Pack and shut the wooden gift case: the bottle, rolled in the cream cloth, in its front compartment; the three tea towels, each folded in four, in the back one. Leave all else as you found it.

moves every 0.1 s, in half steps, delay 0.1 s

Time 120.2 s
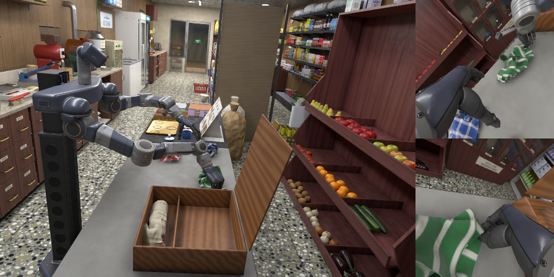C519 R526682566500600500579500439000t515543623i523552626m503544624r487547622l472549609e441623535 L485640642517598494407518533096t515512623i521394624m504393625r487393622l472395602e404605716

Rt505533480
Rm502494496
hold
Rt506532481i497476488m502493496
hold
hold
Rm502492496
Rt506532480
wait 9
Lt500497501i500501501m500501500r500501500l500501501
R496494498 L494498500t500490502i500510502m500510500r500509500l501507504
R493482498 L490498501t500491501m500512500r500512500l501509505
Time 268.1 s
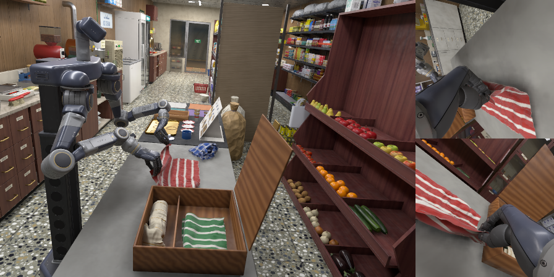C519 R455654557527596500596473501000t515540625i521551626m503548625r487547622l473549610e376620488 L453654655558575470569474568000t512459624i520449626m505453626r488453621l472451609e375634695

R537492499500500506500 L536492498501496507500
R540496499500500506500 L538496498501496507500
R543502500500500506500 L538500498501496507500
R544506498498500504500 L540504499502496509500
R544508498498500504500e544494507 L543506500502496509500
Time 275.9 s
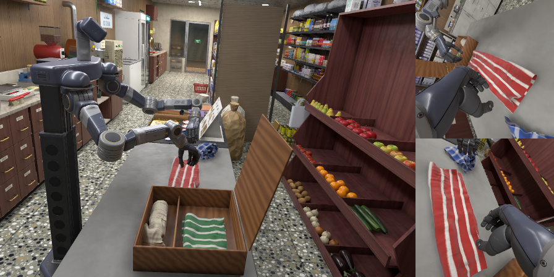C519 R486650578500600500562500578031t515524624i521569625m504570625r488570622l472571609e420601497 L490649659522597488534504594031t515476624i521431626m504431625r488430622l472428609e417609696

R484496527500474500500 L496478504500490503500e498490510
R486496526500476500500 L494478503500490503500
R487496525500476500500 L496480504499490501500
R487496522500478500500e516494515 L497480503499490501500
R487496522500480500500 L496482501500490503500
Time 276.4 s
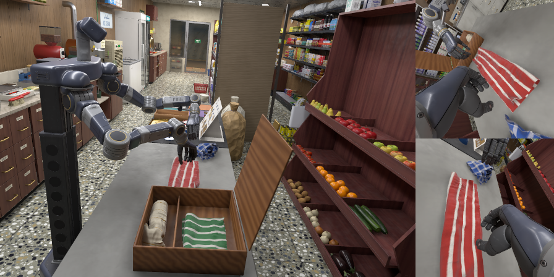C519 R483649585500600499542500591031t515524624i521569625m504570625r488570622l472571609e424601501 L490643660521597489524505597031t515476624i521431626m504431625r488430622l472428609e415609698

R489496518500480500500 L496482501501492501500
R491496516501482501500 L497484503501494501500
R491498516501484501500 L497486503499494501500
R491498514500486500500 L496488501499494501500
R492498512501490499500 L497490500500494500500
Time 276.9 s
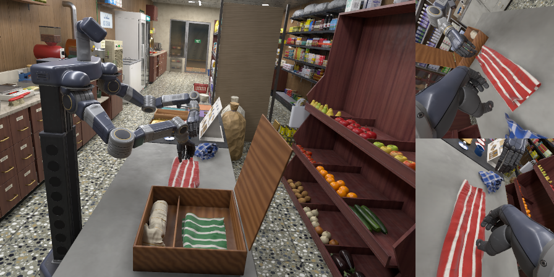C519 R480649590500600500527500596031t515524624i521569625m504570625r488570622l472571609e426601505 L489640661520598491517506598031t515476624i521431626m504431625r488430622l472428609e414608699

R495498507501494499500 L497492500
R497498500500498500500
hold
hold
R497500500
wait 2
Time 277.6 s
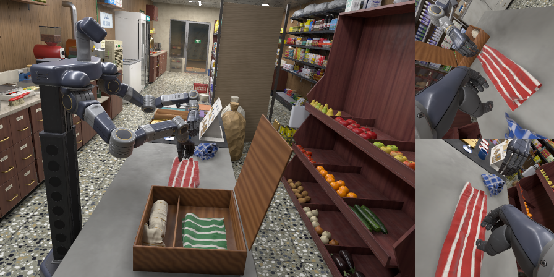C519 R480649591500600500525500597031t515524624i521569625m504570625r488570622l472571609e427601505 L489639661520598491516506599031t515476624i521431626m504431625r488430622l472428609e414608700

hold
R497500500 L497498497
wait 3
R495506507500496500500t500492500i500509500m500508500r500508500l500509500
R495516515500492500500t500484500i500516500m500516500r500516500l501514501
R493524522500488500500r500513500
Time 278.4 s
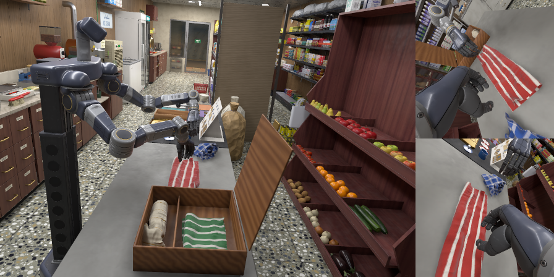C519 R480650592500600500522500597040t515520624i521575625m504574626r488575622l472577609e427602507 L489639661520598491516506599031t515476624i521431626m504431625r488430622l472428609e414608700

R491528526500486500500r500507499
R490532531500484500500l500503499e513508529
R488536532501482499500
R490538531500482497500r500501500
R491542529499484499500
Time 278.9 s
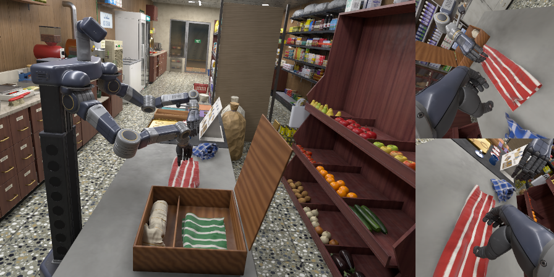C519 R478659600500600500508500600062t515508624i521585625m504585625r488585621l473587609e430606515 L489639661520598491516506599031t515476624i521431626m504431625r488430622l472428609e414608700

R493548525500488500500
R493552517500492500500
R495550510
R495548507501498499500e498516518
R496546504501498499500
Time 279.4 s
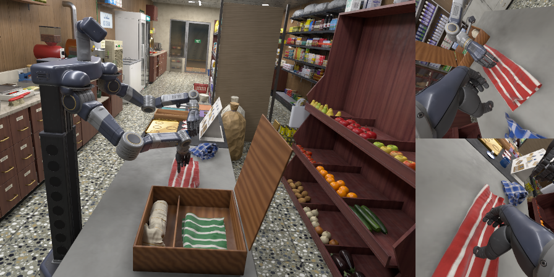C519 R477673605500600499499501600062t515508624i521585625m504585625r488586621l473588609e430611522 L489639661520598491516506599031t515476624i521431626m504431625r488430622l472428609e414608700

R497542500
R499534499
R499526499
R497514500
R497506497
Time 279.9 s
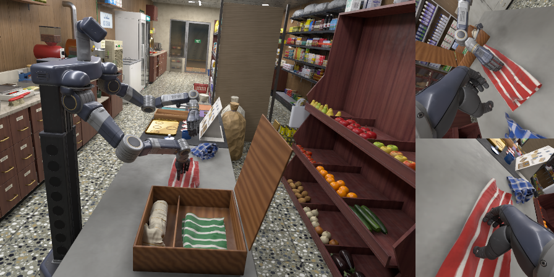C519 R477682606500600500499500600062t515508624i521585625m504585625r488586621l473588609e429615524 L489639661520598491516506599031t515476624i521431626m504431625r488430622l472428609e414608699

L499500499
Rt500501500
Rt500505500i500495500m500496500r500496500l500495500
Rt500506500m500495500r500495500l500494500
Ri500495500r500495500l500494500
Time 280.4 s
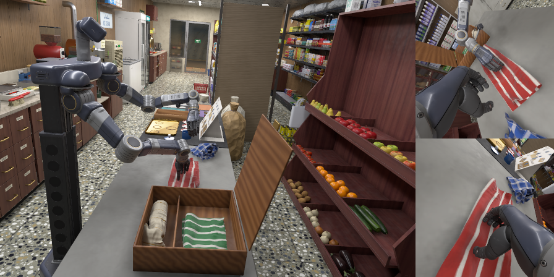C519 R477682606501600500499500600060t515508624i521583625m504584625r488584621l473584609e429615524 L489639661520598491516506599031t515476624i521431626m504431625r488430622l472428609e414608699

Rt500506500i500495500m500495500r500495500l500494500
Ri500495500r500495500l500494500
Rt500505500i500495500m500496500r500495500l500494500
Rt500505500i500495500m500496500r500495500l500494500
Rt500505500i500495500m500496500r500495500l500494500
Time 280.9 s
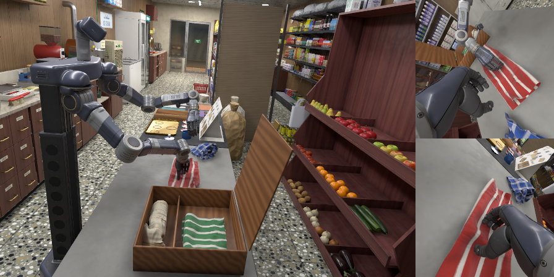C519 R477682606500600500499500600051t514512624i521578625m504578625r488576621l473575609e429615525 L489639661520598491516506599031t515476624i521431626m504431625r488430622l472428609e414608699

Rt501506500i500495500m500496500r500495500l500495500
Ri500495500m500496500r500495500l500495500
Rt501506500i500495500m500496500r500495500l500496500
Ri500495500m500496500r500495500l500496500
Rt500506500i500495500m500496500r500495500l500496500
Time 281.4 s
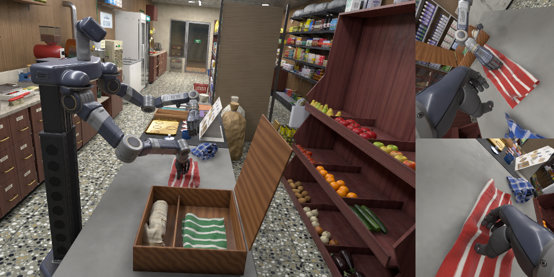C519 R477682606500600500499500600041t515516624i521572625m504572625r488568621l473567609e429615525 L489639661520598491516506599031t515476624i521431626m504431625r488430622l472428609e414608699

Rt500506500i500495500m500496500r500495500l500496500
Rt500506500i500495500m500496500r500495500l500496500
Rt500506500i500495500m500496501r500495500l500496500
Rt500507500i500494500m500496501r500495500l500496500
Rt500507500i500494500m500495500r500495500l500496500
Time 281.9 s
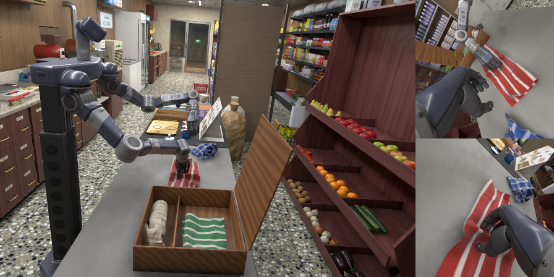C519 R477682606500600500499500600031t515520625i521567626m504566625r488560622l473560609e429615525 L489639661520598491516506599031t515476624i521431626m504431625r488430622l472428609e414608699

Rt501507500i500494500m500494500r500495500l500496500
Rt501508500i500494500m500495500r500495500l500496500
Rt501508500i500493500m500495500r500495500l500496500
Rt500509500i500493500m500494500r500495500l500496500
Rt500509499i500493499m500494499r500495500l500495500
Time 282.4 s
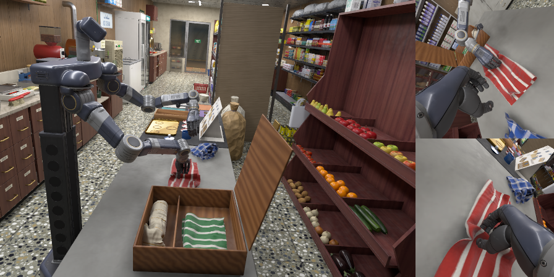C519 R477682606501600500499500600015t515528625i521558626m504558626r488552622l473554609e429615524 L489639661520598491516506599031t515476624i521431626m504431625r488430622l472428609e414608699

Rt500504499i500492499m500494500r500496500l500496500
Ri500493499m500494500
Ri500494498m500494499
Rt501505499i500497499m500496499
Rt502516496i499494498m501497498
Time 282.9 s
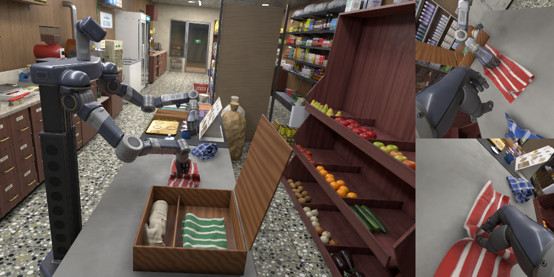C519 R477682606501600500499500600006t514529625i521548625m503551625r487548622l473549609e429615525 L489639661520598491516506599031t515476624i521431626m504431625r488430622l472428609e414608699

Rt503526492i499489496m501495497
Rt504532487i498485493m501493496
Rt503532487
Ri497485493m501493497
hold
Rt503531487
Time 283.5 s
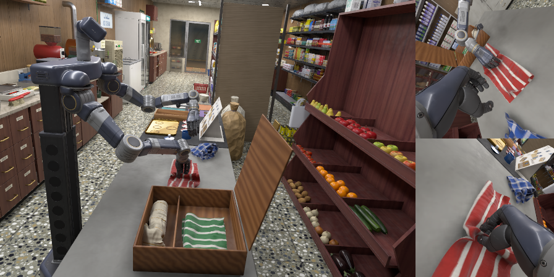C519 R477682606501600500499500600000t515533624i522548625m504549624r487548622l473549609e429615524 L489639661520598491516506599031t515476624i521431626m504431625r488430622l472428609e414608699

hold
Rm500493497
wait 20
R496496498
R496486498
R499474499
R499462499
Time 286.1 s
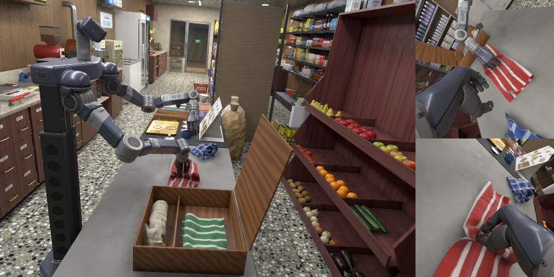C519 R477680606500600500499500600000t515533625i521548625m505549625r487548622l473549609e429614523 L489639661520598491516506599031t515476624i521431626m504431625r488430622l472428609e414608699

R496456498e510480491
R496456498e513476491
R499456499
R499456499
R499458499
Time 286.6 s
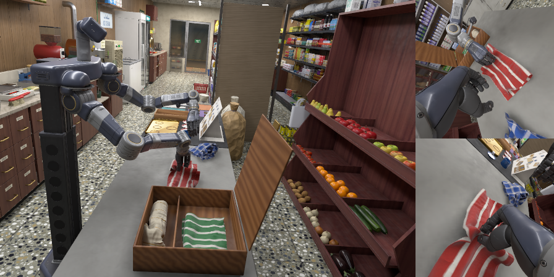C519 R477669606500600500499500600000t515533625i521548625m505549625r487548622l473549609e431608520 L489639661520598491516506599031t515476624i521431626m504431625r488430622l472428609e414608700

R499462499
R497468500
R497474500
hold
R497496497
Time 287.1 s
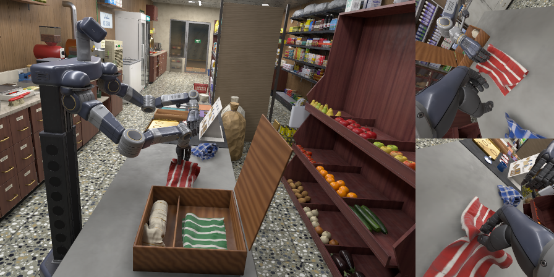C519 R477660606500600500499500600000t515533625i521548625m505549625r487548622l473549609e432606519 L489639661520598491516506599031t515476624i521431626m504431625r488430622l472428609e414608700

hold
hold
R497498500
R497488500
R499478499
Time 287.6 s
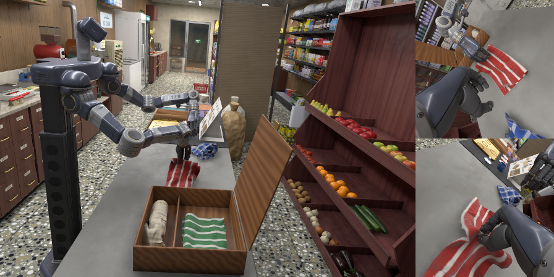C519 R476659606500600500499500600000t515533625i521548625m505549625r487548622l473549609e432605519 L489639661520598491516506599031t515476624i521431626m504431625r488430622l472428609e414608700

R500470497
R500464500e510478499
R499460499e511476498
R499458499e510478499
R499452499e508480500
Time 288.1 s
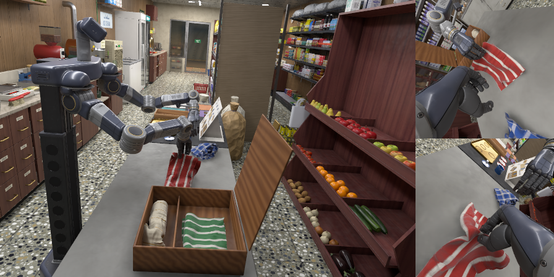C519 R477650606500600500499500600000t515533625i521548625m505549625r487548622l473549609e434600518 L489639661520598491516506599031t515476624i521431626m504431625r488430622l472428609e414608700

R499448499e508478500
R499448499e510476502
R501446499e510474502
R504446499e511470503
R509448498
